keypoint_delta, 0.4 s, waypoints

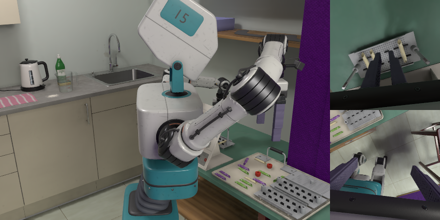R 312 415 968, 0 100 0, 6 0 -100, 128. L 298 740 1744, -1 100 3, 40 3 -92, 18. Base. Camera 821, -1 34 94, 100 2 0

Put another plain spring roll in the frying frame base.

L566498428487501510518496516 B500500500
